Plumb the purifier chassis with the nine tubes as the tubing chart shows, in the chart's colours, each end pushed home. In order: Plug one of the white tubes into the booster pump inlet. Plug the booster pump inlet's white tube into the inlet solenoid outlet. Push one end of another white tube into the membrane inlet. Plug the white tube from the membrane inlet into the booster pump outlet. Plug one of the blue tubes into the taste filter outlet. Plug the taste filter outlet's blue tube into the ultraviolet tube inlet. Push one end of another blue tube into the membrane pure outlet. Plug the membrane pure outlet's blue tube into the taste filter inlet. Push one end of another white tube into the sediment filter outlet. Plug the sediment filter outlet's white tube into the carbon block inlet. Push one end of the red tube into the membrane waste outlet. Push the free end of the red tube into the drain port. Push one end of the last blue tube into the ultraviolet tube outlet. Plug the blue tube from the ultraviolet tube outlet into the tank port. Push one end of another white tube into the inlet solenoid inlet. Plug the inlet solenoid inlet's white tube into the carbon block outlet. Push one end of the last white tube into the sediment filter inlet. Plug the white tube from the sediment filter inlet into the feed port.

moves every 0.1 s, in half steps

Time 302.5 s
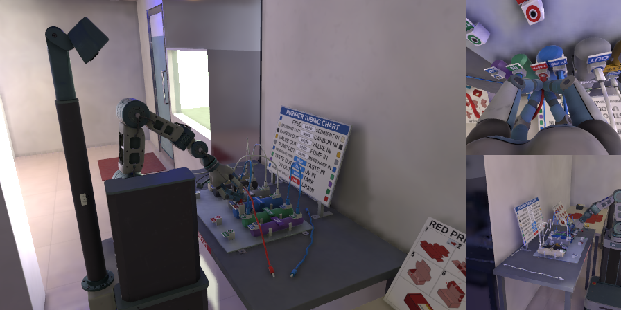C518 R503650570560580506550457576007t500486657i511500656m500512659r485500659e413555540

R500518500
R500522500i495500498
R498526499t500502499
R498526499
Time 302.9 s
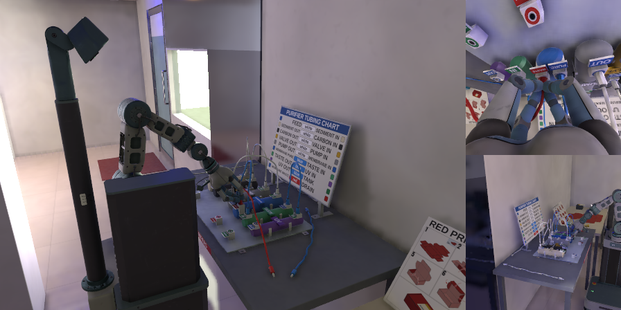C518 R503652570561579506549457575006t500487656i510500655m500512659r485500659e414556541

hold
hold
hold
R502500501499500502500i497500499m500489495r511500495
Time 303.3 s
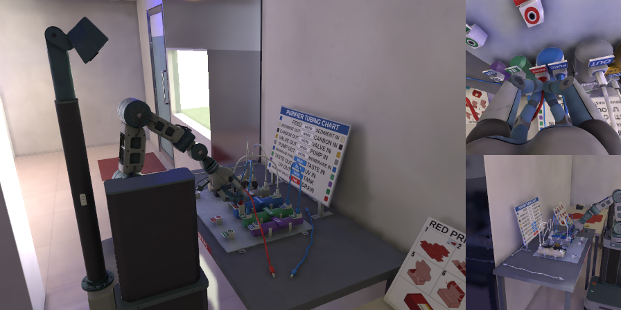C518 R503652570561579506549456575006t500487656i510500656m500512659r485500659e414556541

R502498501498500504500t500498501i502500500m500496497r505500497
R502500501t500494501i507500501m500504498r498500498
R498498499t500493502i510500502m500508499r494500499
R492490499t500493501i510500502m500508499r494500499
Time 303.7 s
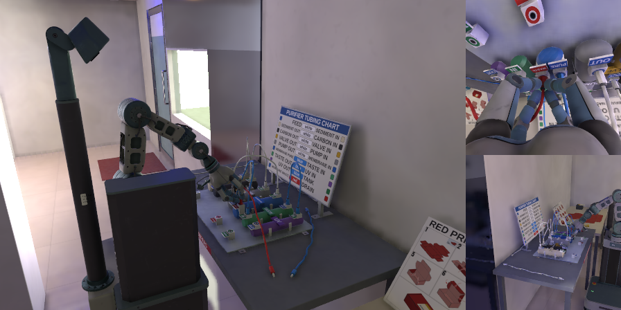C518 R503651570559580506550458576016t500481657i517500657m500517657r482500658e414556540

R483474500t500497500i506500501m500507499r495500499
R467448497t500499500m500506500r498500500
R454422496498500499500m500504500
R444406494493496501500m500500501
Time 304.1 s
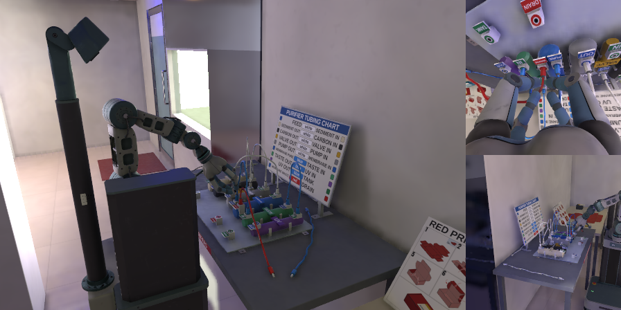C518 R495638570560580505549458576025t500479657i521500658m500523657r479500657e404555534

R442402494484490507500m500498500
R460416477474480511500
R483440456465472516500
R515476431459468520500
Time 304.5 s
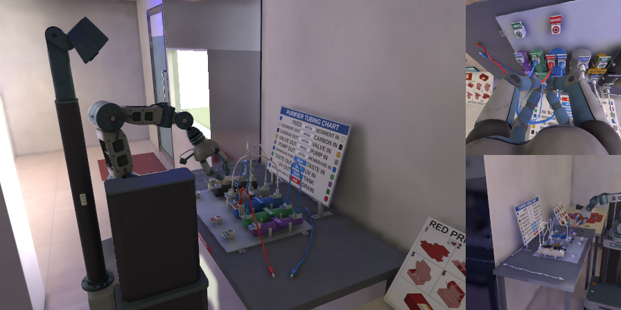C518 R488622563552585498538479590023t500479657i521500658m500521657r479500658e395555527

R539504414459464522500
R549518407460460525500
R550520408459458526500
R549520412461458527500
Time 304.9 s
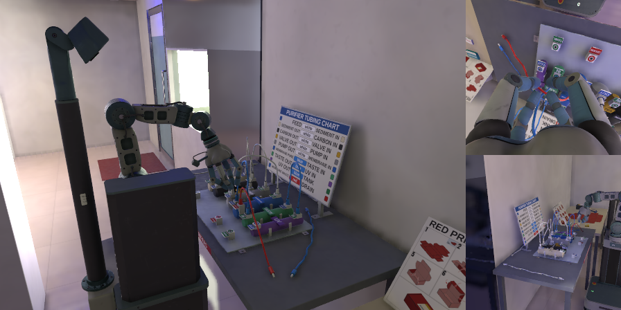C518 R498626543538591485509512599023t500479657i521500658m500521657r479500658e404555534

R550520415464456531500
R551520413466456531500
R554522416467456532500
R557526418470456535500
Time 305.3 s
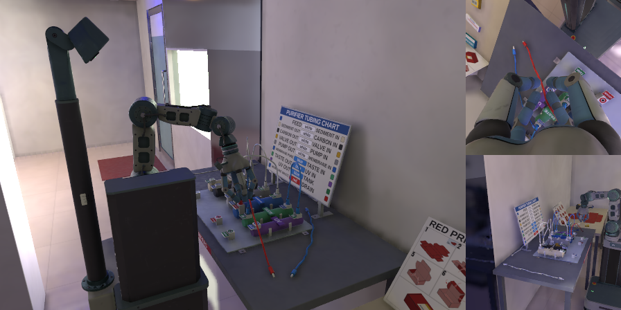C518 R509631524522593472472533590023t500479657i521500658m500521657r479500658e423555540

R561532419472456536500
R567540426477458536500
R570548435480462533500
R565568453483466530500
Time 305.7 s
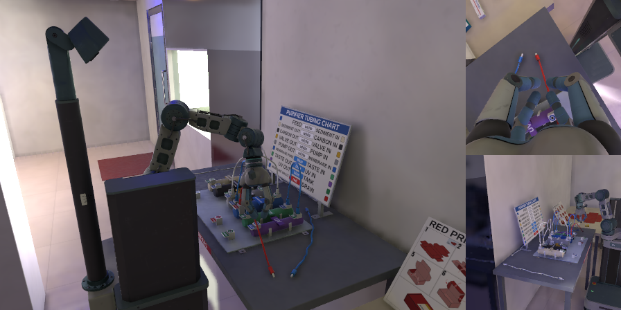C518 R523640508507592462438534571023t500479657i521500658m500521657r479500658e450559542

R554584468487470527500
R535584478491480518500
R518574483494488509500
R505552489
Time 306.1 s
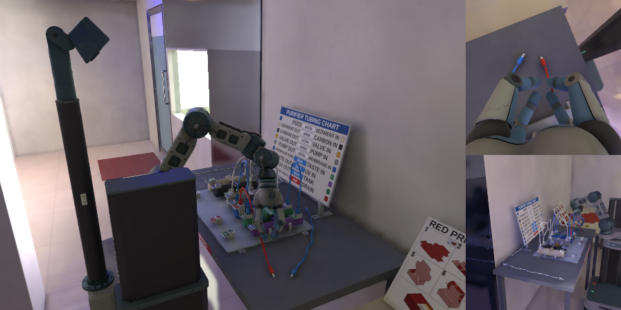C518 R529657503500590457426529560023t500479657i521500658m500521657r479500658e468565541

R502530494500498500500
R501514498
hold
hold
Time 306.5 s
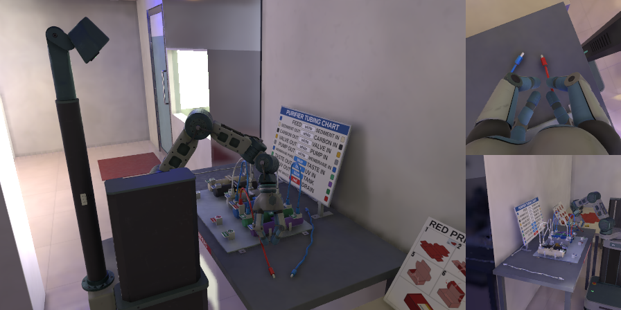C518 R529660503501590457425529560023t500479657i521500658m500521657r479500658e470566540

hold
R496502494
R493508484500498500500
R492514473503492499500
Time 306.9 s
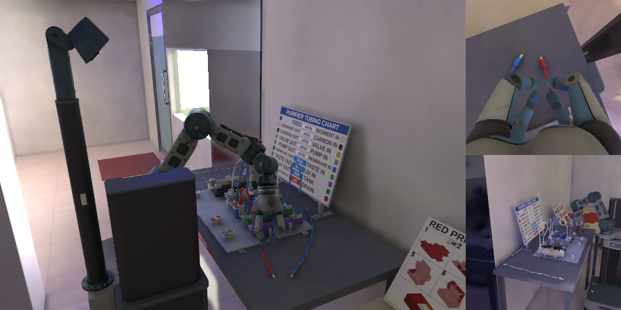C518 R529661501501590457425529559023t500479657i521500658m500521657r479500658e469566540

R490520461503488499500e486502481
R492526451503484497500
R499532450503484497500
R505536457503488499500
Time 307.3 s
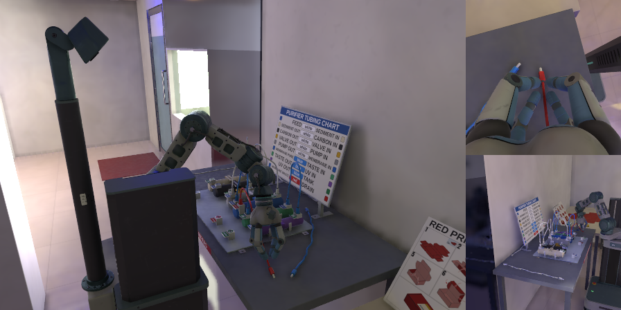C518 R528667490507591460419529551023t500479657i521500658m500521657r479500658e468567535

R507538466
R506534481501498498500
R504530491
R499522497
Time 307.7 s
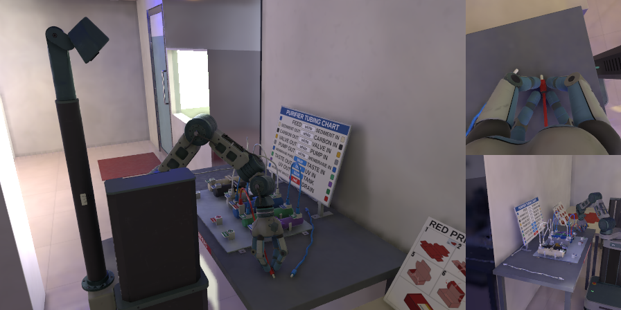C518 R529675487508592461418529550023t500479657i521500658m500521657r479500658e472569531

R498514499
hold
hold
hold
Rt500505500i495500500m500495500r505500500
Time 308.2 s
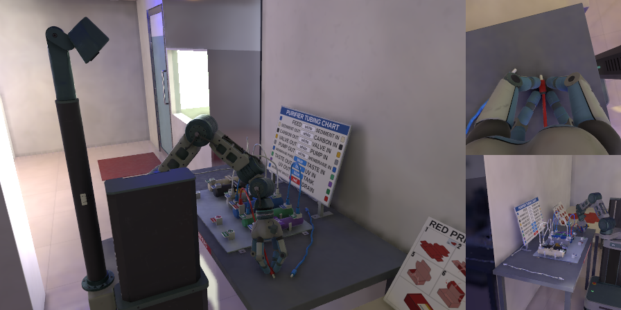C518 R529676487508592461418529550022t500480657i521500658m500521657r479500657e473570531

R500502500
Rt500505500i495500500r505500500
Rt500505500i495500500m500495500r505500500
Rt500505498i493500497m500493497r507500497
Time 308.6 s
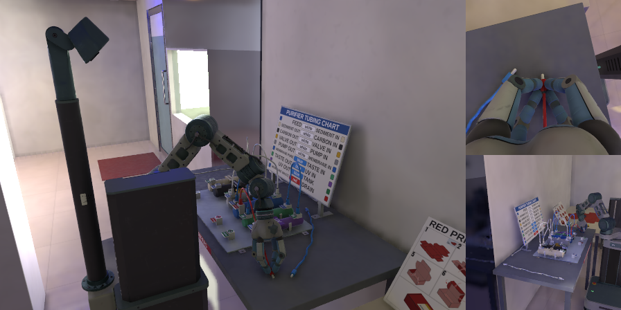C518 R529676487508592461418529550013t500485658i516500658m500517658r484500658e473570531

Rt500507497i490500496m500490496r510500496
Rt500508496i489500494m500488494r511500494
R500502500i489500495r511500495
R500504500m500488494r511500494
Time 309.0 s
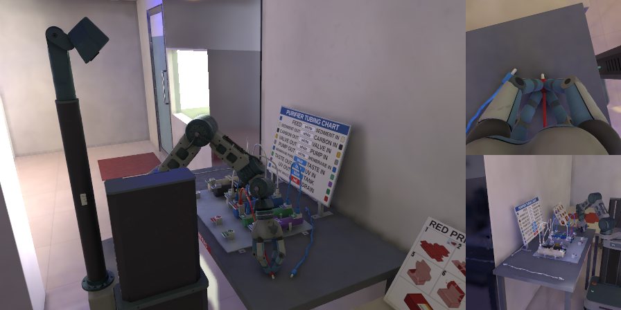C518 R529676487508591460418529550011t500486657i514500657m500516658r485500657e473570531

R500504500t500505498i492500496m500491496r508500496
hold
R500504500
hold
hold
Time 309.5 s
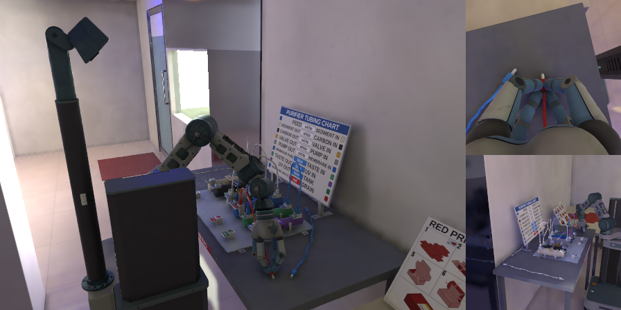C518 R529676487508591460418529550011t500486657i515500657m500516658r485500657e473570531

R500490500e502490501
R500468500
R499434502500506500500t500505497i491500496r509500496
R494408509497514501500t500504498i493500497r508500496e476454512
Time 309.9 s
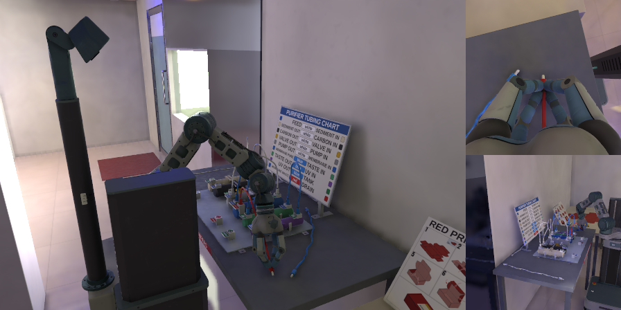C518 R529669487508591460419529551008t500488657i513500656m500515657r486500657e471566532

R486400529497530501500
R476408544497546501500
R460426566498560499500
R454450576500568496500
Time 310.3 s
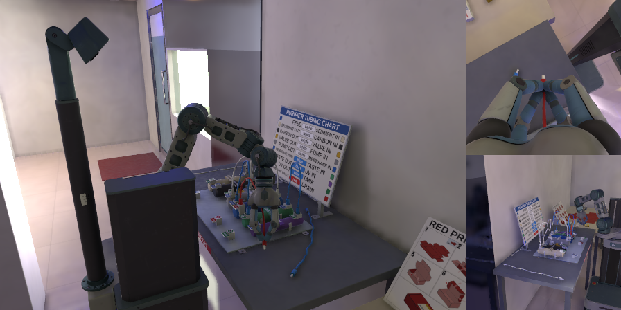C518 R523649496496591458439531573007t500489656i512500656m500515657r486500657e465560537

R455468579501574492500
R453476578505576487500
R453482574512574481500
R454486570514572476500
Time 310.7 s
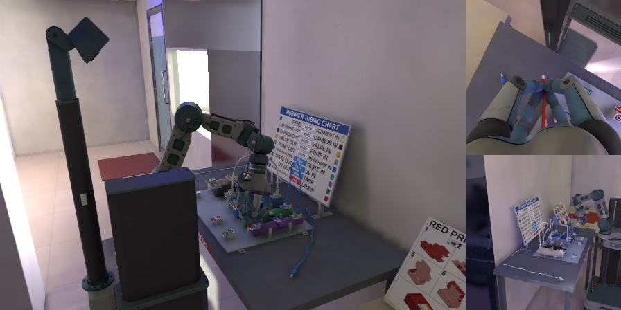C518 R513644512485594468488531594007t500489656i512500656m500515657r486500657e459560541

R452490569515572469500
R452490571515570463500
R449490572513566458500
R448492574513562453500
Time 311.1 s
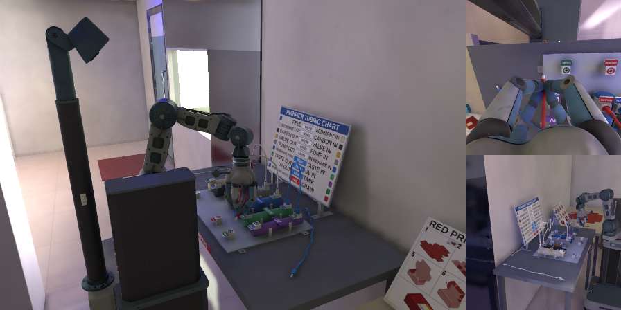C518 R503642528499598482543517588007t500488656i512500656m500515657r486500657e436556541

R446496579512554449500
R443498582509548445500
R438502587509538445500
R437508591509530445500
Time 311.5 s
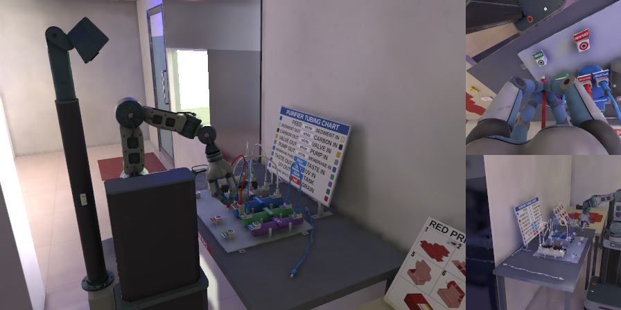C518 R492642546531594484573487568007t500489656i512500656m500515657r486500657e408555536

R439522592510522448500
R443536587510516454500
R456550564507510468500
R473558541506506481500
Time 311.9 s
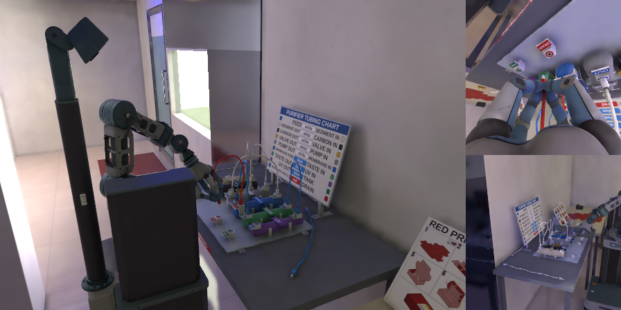C518 R481648563558580483572459556007t500489656i512500656m500515657r486500657e402555536

R488550519504504491500
R495532507502502496500
R497516501
hold
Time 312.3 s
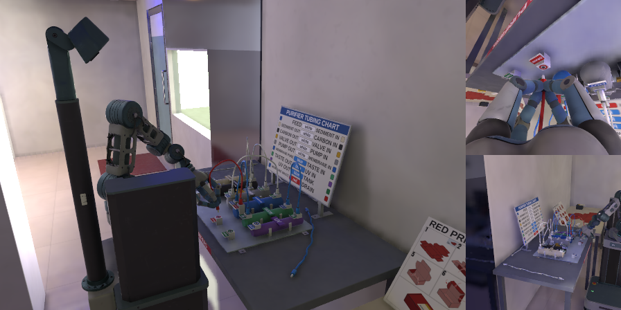C518 R479656566562577483571455554007t500489656i512500656m500515657r486500657e405557542

hold
hold
hold
R503502499502500505500
R507506499504500510500
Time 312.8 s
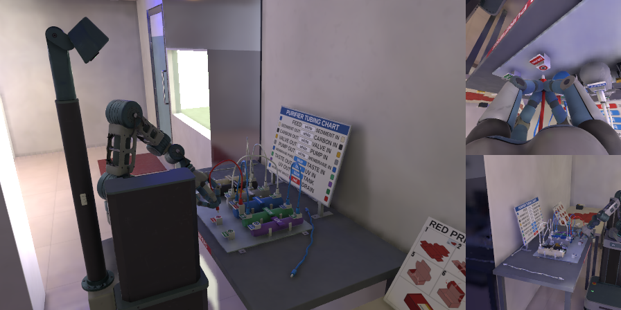C518 R479656566560578484572456554007t500489656i512500656m500515657r486500657e405557542

R510508497505500515500
R509508499505500515500
R505508498505500515500
R503510499505500515500
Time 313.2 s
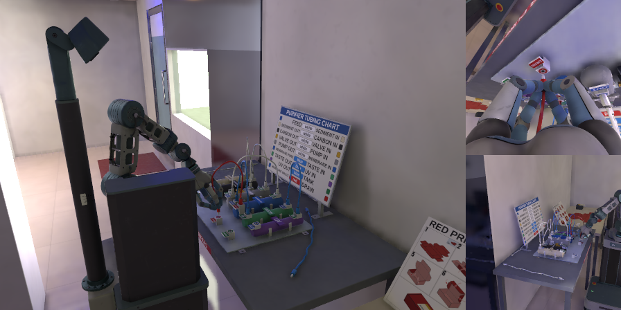C518 R480658565552585487576462553007t500489656i512500656m500515657r486500657e407556541

R503510499503500510500
R502510501
R500510500
R500512500
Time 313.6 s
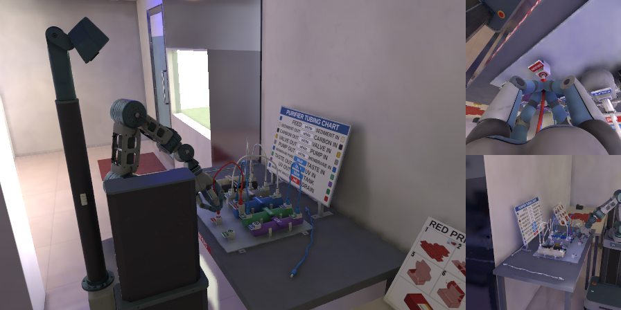C518 R481661565548587488577464552007t500489656i512500656m500515657r486500657e409556541

R500512500
R500512500
R500514500
R500514500
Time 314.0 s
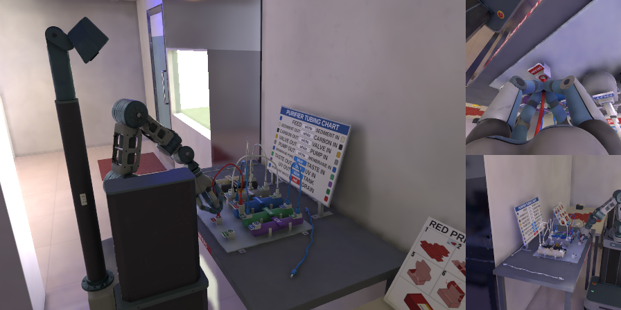C518 R481663565548587488577464552007t500489656i512500656m500515657r486500657e410556543

R500500500
hold
hold
hold
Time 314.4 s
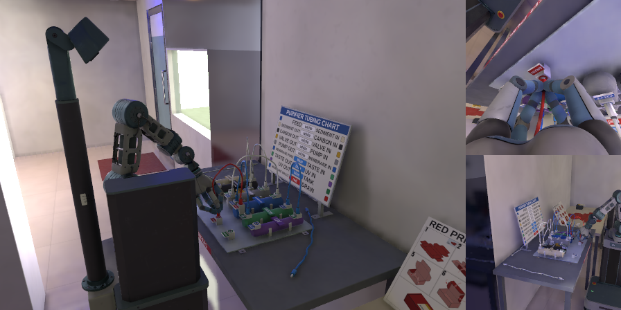C518 R481663565548587488577465552007t500489656i512500656m500515657r486500657e410556542

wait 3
R500504500
R500510500
R500516500
R500520500
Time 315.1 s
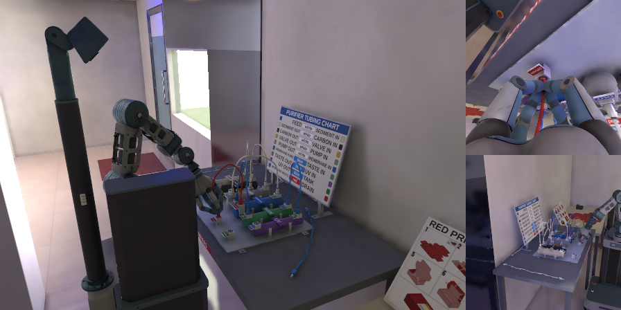C518 R481663565549586488577464552007t500489656i511500656m500515657r486500657e410556543

R498522499
R500524500
Ri495500498
hold
hold
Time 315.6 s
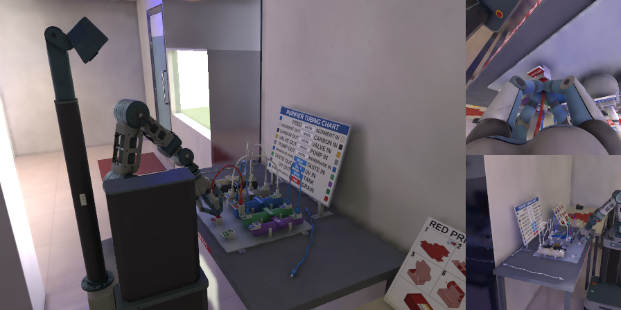C518 R481665565549586488577463552007t500489656i511500656m500515657r486500657e411557544

R502500501499500502500t500502499i496500498m500493497r507500497
R500498500t500498500i500500499m500497498r503500498
R502498501499500502500t500493501i506500501m500502500r497500500
R500496500t500491501i508500501m500505500r494500500
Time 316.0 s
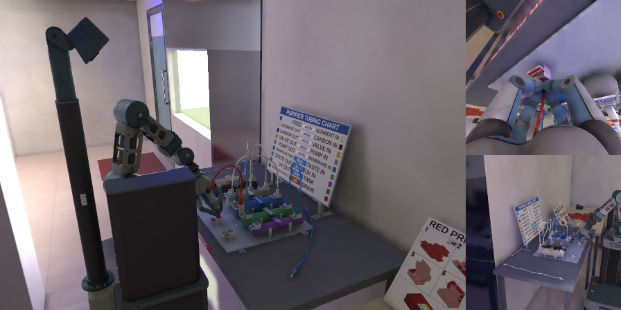C518 R481664565548587488577464552010t500487656i513500656m500516657r485500657e411557543

R495486502i508500501m500506500r494500500
R485472505i505500501r495500501
R472444506m500502500r498500500
R464416509499496502500
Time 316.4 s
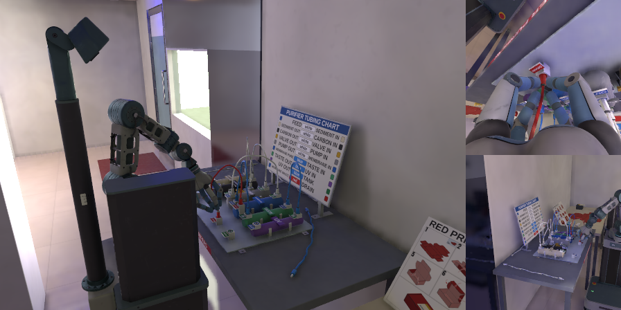C518 R478657566548587488578464552023t500479657i520500657m500521657r479500658e406555539

R461394510497488507500r501500500
R472384506495478511500
R494384489500468511500
R515390469505462509500
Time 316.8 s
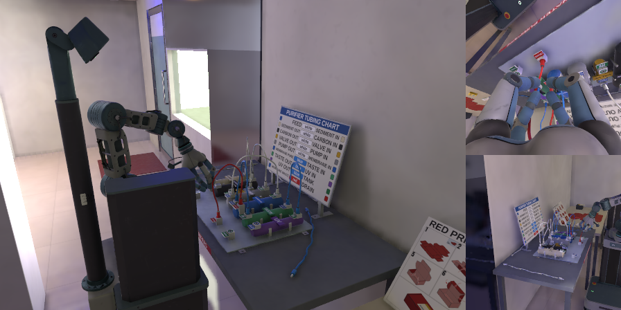C518 R472634567544589494570469564023t500479657i521500658m500521657r480500657e394555525

R538410444507460505500e444510484
R554434425504458502500e447514535
R562456411496458498500e476516581
R569472405488460497500
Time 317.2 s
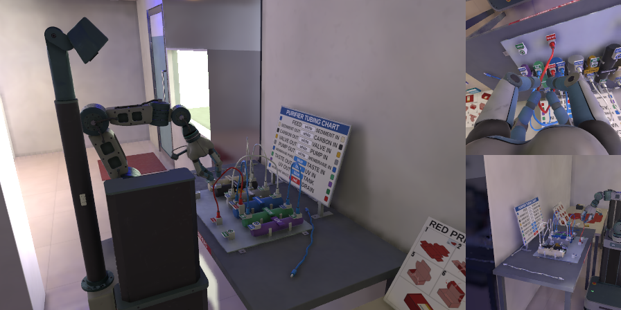C518 R482618552542590510548469582023t500479657i521500658m500521657r480500657e384558530

R572486402484460498500
R572492402481460499500
R578500404478460500500
R580508410478460500500e618490518
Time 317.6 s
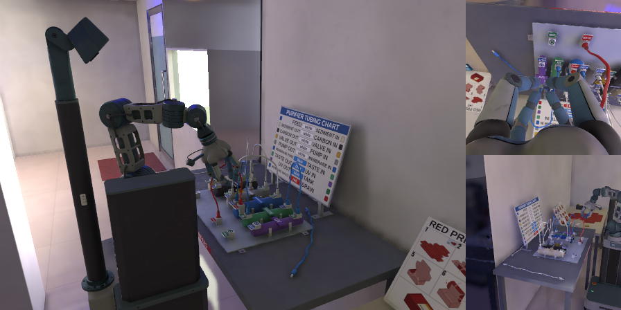C518 R498616532539591509520482596023t500479657i521500658m500521657r480500657e403556541

R585516414479458498500e622494513
R589522420479460498500e617496487
R590532427480460501500
R592542438480462501500
